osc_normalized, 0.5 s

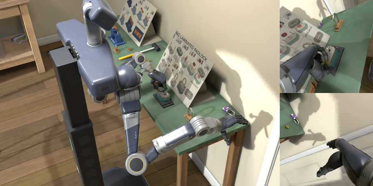R 496 -434 183, 50 -29 -82, 84 39 37, 96, tips 15 -12 123, 21 106 124, 4 106 125, -13 107 122, -28 104 102. L 403 131 55, 1 1 -100, -77 64 0, 2, tips 12 -35 107, 24 -58 109, 6 -44 69, -10 -42 62, -22 -40 56. Base. Camera -298 -1254 1346, 30 71 -64, 90 -42 -5

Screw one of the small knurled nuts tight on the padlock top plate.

[0.000, 0.000, 0.000, 0.000, 0.000, 0.000, -1.00, 0.000, 0.000, 0.000, 0.000, 0.000, 0.000, 0.000, 0.000, 0.000, 0.000, 0.000, 0.000, 0.000, 0.000, 0.000, 0.000, 0.000, 0.000, 0.000, 0.000, 0.000, 0.92, -0.038, 0.065, 0.020, 0.036, -0.067, 0.021, 0.000, 0.000, 0.000, 0.000, 0.000, 0.000, 0.000, 0.000, 0.000, 0.000, 0.000, 0.000]
